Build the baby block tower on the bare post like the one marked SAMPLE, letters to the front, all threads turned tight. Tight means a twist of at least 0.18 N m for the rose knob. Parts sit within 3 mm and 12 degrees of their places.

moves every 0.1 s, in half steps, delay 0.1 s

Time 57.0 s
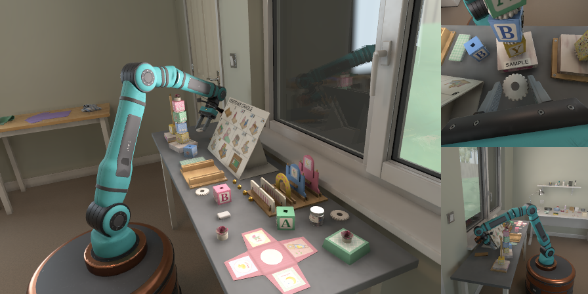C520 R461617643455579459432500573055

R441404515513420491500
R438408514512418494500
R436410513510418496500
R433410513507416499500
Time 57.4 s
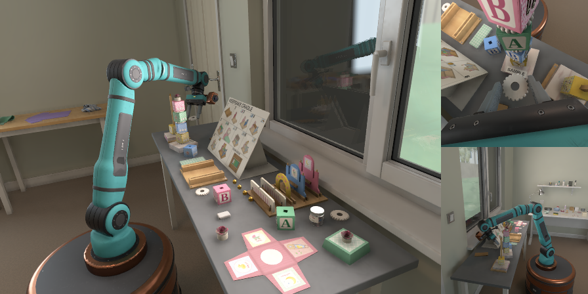C520 R452601646481584450407500536055

R432412513504416500500
R430412512500416500500
R427414510496418499500
R423416512493418497500
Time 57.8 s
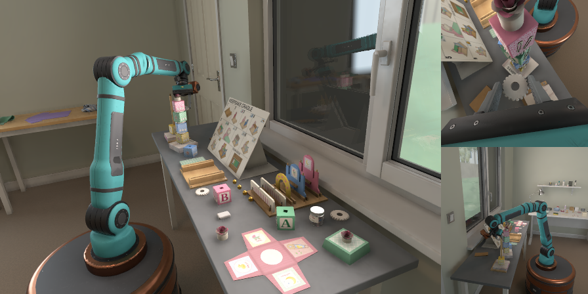C520 R441587649506586450401500488055

R421420515490418497500
R419424519488418494500
R419430523487418492500
R420438530489420488500
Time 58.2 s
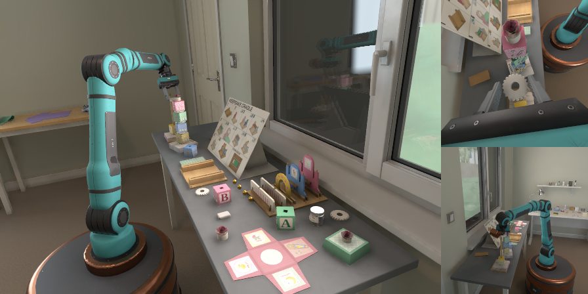C520 R428574651531583454417500444055

R423450540490422487500
R431464549491428488500
R442476551493438489500
R457486547496450490500
